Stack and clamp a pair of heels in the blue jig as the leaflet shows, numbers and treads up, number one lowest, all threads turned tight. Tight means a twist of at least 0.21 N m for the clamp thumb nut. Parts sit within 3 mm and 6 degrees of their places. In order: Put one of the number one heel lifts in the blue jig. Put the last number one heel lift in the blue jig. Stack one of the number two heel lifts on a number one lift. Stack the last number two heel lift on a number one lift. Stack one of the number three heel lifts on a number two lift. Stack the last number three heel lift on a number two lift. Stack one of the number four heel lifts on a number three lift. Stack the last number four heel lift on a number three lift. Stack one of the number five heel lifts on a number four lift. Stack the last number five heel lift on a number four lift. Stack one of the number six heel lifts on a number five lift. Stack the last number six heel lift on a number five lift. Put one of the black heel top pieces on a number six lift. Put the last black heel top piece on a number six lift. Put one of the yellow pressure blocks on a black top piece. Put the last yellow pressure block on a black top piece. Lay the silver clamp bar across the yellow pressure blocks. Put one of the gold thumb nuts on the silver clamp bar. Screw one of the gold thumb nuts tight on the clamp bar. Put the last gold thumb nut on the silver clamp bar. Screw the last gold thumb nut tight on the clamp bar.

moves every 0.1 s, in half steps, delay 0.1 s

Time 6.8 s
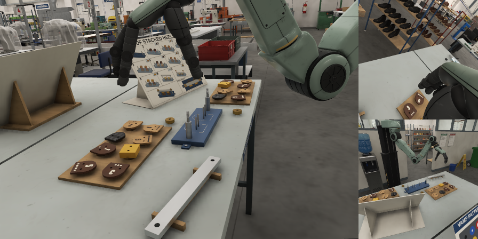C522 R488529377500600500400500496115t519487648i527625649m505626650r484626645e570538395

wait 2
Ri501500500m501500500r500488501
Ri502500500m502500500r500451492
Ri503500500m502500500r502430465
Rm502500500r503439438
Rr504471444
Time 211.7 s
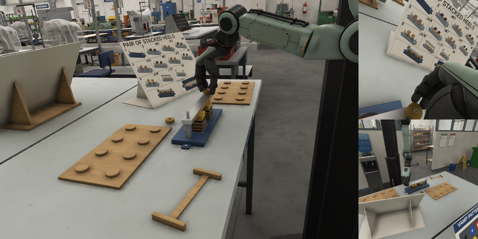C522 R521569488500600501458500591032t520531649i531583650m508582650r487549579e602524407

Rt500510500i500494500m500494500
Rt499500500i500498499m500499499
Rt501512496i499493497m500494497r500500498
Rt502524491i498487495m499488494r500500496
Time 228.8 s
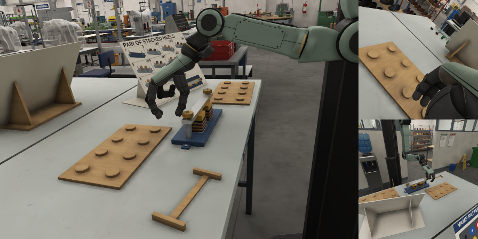C522 R489569435500600500400500508036t519534647i531589650m508589650r487548580e600524412

R525502507t497489501
R528502497t499487502
R527502488t502485502
R525504478t506485502
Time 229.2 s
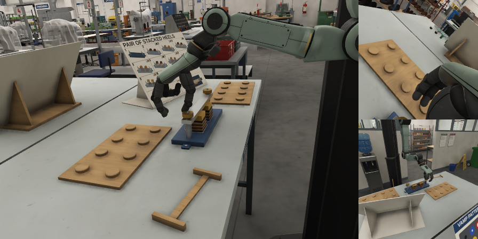C522 R493569437500600500400500508039t511530647i531589650m508589650r487548580e603524411

R518504473t510487502
R509502480t513494501
Rt511500500
Rt507504500
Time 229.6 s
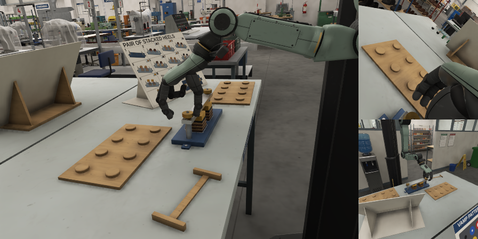C522 R496569433500600500400500508056t520514649i531589650m508589650r487548580e608524410

Rt504506500
R499500497t502508500
R494498484t501510500
R487500475t500511499
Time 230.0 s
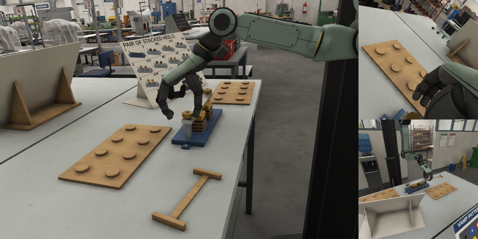C522 R496569433500600500400500508055t523515649i531589650m508589650r487548580e608524410

R476500479t500511499
R468498488t499511499
R463498499t498511499
R464500513t496509499
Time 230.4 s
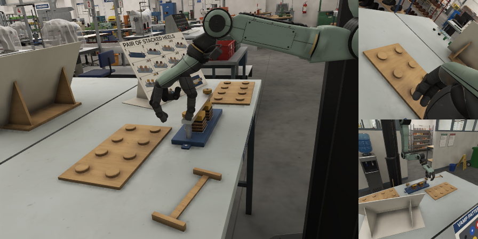C522 R491569429500600500400500508047t524523649i531589650m508589650r487548580e605524412

R469500526t495504499
R476498535t497498500
R495498541t499495500
R516500544t500494501
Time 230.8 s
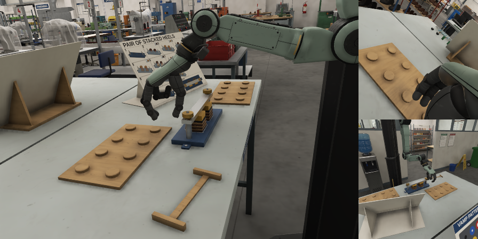C522 R485569435500600500400500508041t519529648i531589650m508589650r487548580e597525413

R536500533
R546500515
R546500494
R537500475
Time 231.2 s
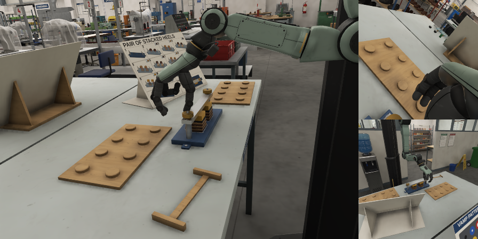C522 R493569440500600500400500508046t519524649i531589650m508589650r487548580e601524411

R520500463
R502500460
R490500463
R481500468t505504500
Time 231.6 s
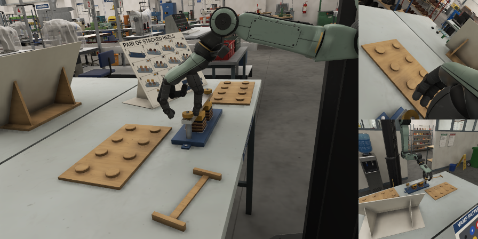C522 R497569432500600500400500508052t515517649i531589650m508589650r487548580e608524410

R471500477t506508499
R465500485t507511499
R467500495t504513499
R477498499499496502500t500512499
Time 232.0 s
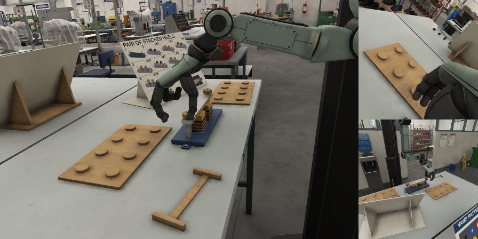C522 R492569428500600500400500508049t523520649i531589650m508589650r487548580e606524412

R496498485500474500500t498507499
R518500473500454500500t497499500
R541500481500446500500t497495500
R555500498498446499500t498495501i500499500
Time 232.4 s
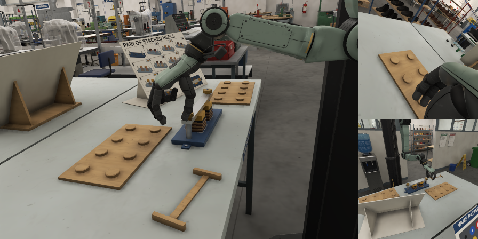C522 R493569425500600501401500484042t521528648i531589650m508589650r487548580e603524412

R541500526498450499500
R520500550498452499500i500501500
R509500545498448499500t500503500i500498500m500496500
R505498524501446498500t500504499i500499500m500498499
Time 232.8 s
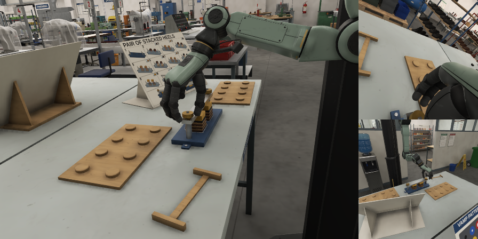C522 R500569431499600500415499447046t520524649i531589650m508589650r487548580e600524411

R503496508501464498500t500512498i499495500m500495499r500500498
R502498501499494497500t500502500i500499500m500498500r500500501
R503500499501508498500t500503501i500496501m500495501r500500501
Rt500503501i501494500m500493501r500500501
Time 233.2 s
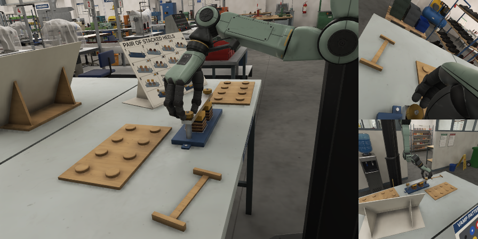C522 R501569433500600500426500433035t520531648i530586650m508584649r487548579e593525415

R499500502500502500500t500508500i500490500m500490500
Rt500510500i500489500m500490500
Rt500503499i500499500m500497499
Rt501515495i499495498m499493496r500500497
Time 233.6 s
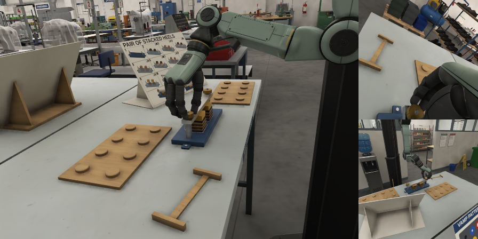C522 R501568433500600500425500434024t520534650i531577651m508578651r487548580e594525414

Rt502527489i498490495m499487493r500500496
R500500500500512500500t502528490i498489496
R500500500500532500500t502522493i499491497m500489495r500500496
R500498500500536500500t502524492i498490497m499487495
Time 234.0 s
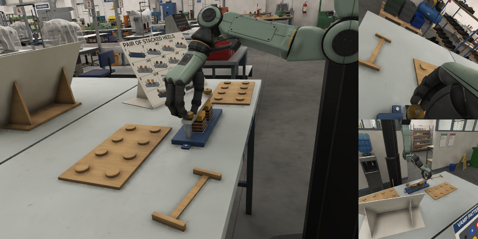C522 R501569433500600500418500443022t520536648i531577649m508578650r487548576e597525413

R500498500500526500500t503528490i498489496m499486494r500500497
R498498499500518500500t504529489i498488496m499484493r500501497
R497498501500516500500t505530489i498486496m500483493r500501497
R499498502500516500500i498487496r500501497
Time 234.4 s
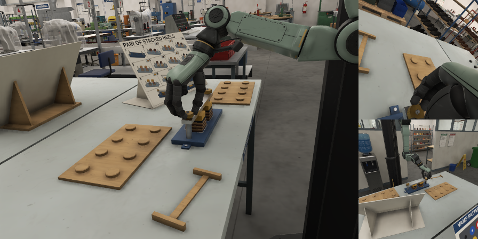C522 R501569433501600500411500455022t518536648i531576649m508578650r487549572e600524411

R500498500501516503500r500501497
R500498500502516501500
R499498502500516500500
R499498502500516500500t507531489r500502499
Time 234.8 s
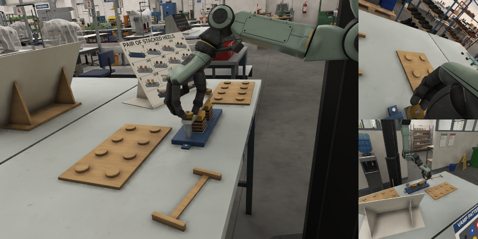C522 R501569433500600500406500466022t517536648i531576649m509578650r487550569e603524409

R499498502500516500500
R499498502500516500500
R499498502500516500500
R500500500502524501500t508531489m498482493
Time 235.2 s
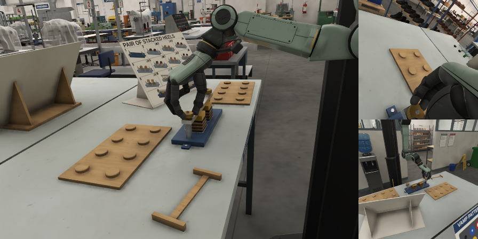C522 R501569433500600500403500477022t517536648i531576649m509578650r487552568e606524409

R500500500502538501500
R499498502500538500500
R499498502499526502500t510531488
R500500500500494500500
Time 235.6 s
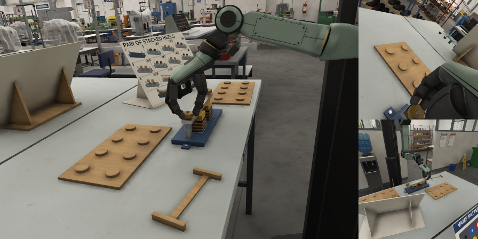C522 R501569432500600500400500500022t516536648i531575649m508579650r487552568e611523408

hold
hold
hold
hold
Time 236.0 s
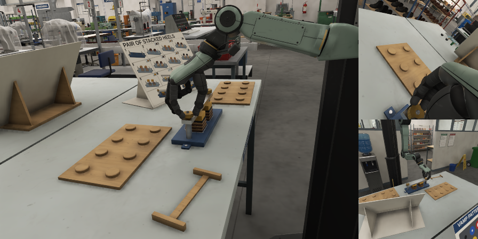C522 R501569432500600500400500495022t517536648i531575649m508579650r487552568e610523408

Rt507523493i498492498m500487495
Rt502507499i499498500m500496499
Rt500499500i500501500m499500500
Rm500501500
Rt501500500m500501500
Rt501500500i500501500
Rt501497500i500503500m500503500
Rt502492499i500509500m500507499r500498504
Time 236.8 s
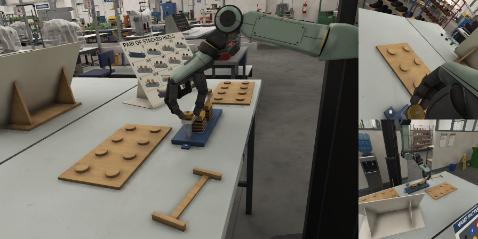C522 R501569432500600500400500495027t517533648i531578649m508581651r487552568e610523408

Rt502492500i499510500r500497507
Rt502495500i500506500m500503499r500497508
Rt501499501i500501501m500499500r500499507
Rr500499505
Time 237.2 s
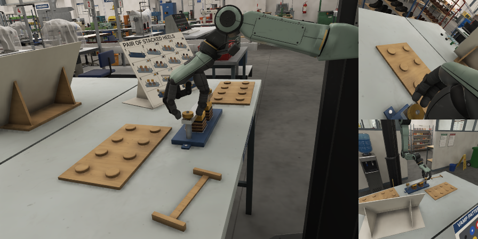C522 R501569432500600500400500496042t519526648i531587649m508587650r487549574e610523408

Rr500500503
Ri500499500
Rr500500501
R500494500
R500472500
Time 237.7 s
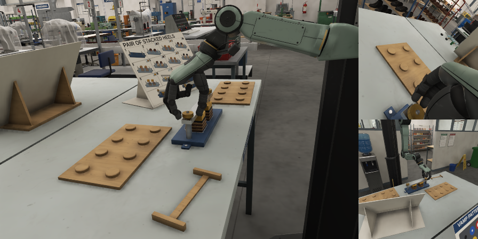C522 R501569432500600500400500496041t519526649i531586650m508586650r487549579e610523408

R503446499
R512420497
R523406492
R536412487
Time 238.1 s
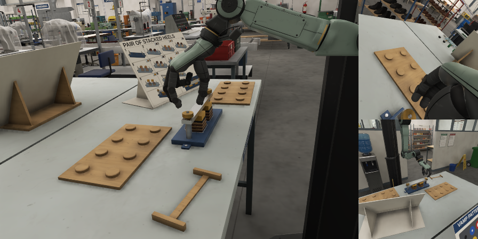C522 R502557432500600500400500496040t519526649i531586650m508586650r487548580e610523408

R547426483
R542446483
R529466489
R515484496
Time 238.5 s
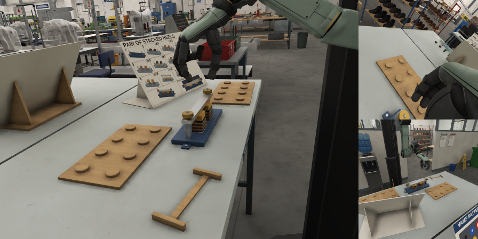C522 R512540428500600500400500496040t519526649i531586650m508585650r487548580e613523407

hold
hold
hold
hold
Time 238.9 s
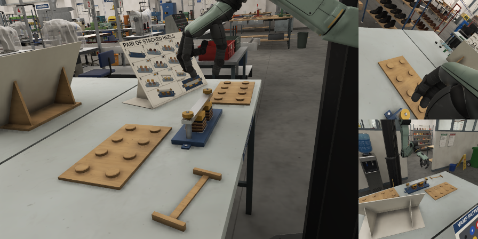C522 R513539428500600500400500496040t519526649i531586650m508585650r487548580e613523407

R501498498
hold
hold
hold
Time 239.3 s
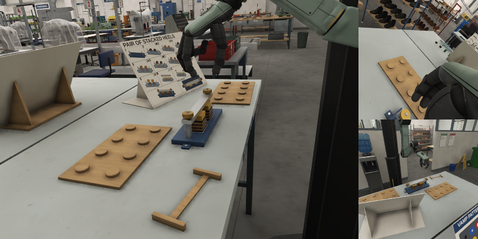C522 R513539428500600500400500496040t519526649i531586650m508585650r487548580e613523407

hold
hold
hold
hold
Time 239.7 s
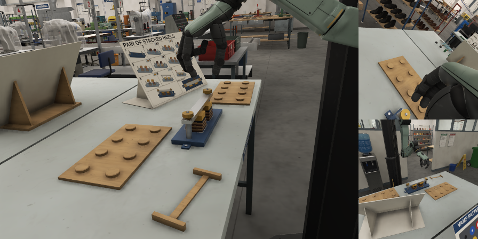C522 R513539428500600500400500496040t519526649i531586650m508585650r487548580e613523407

hold
hold
hold
hold
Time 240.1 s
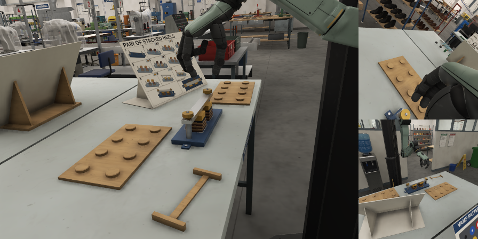C522 R513539428500600500400500496040t519526649i531586650m508585650r487548580e613523407

done
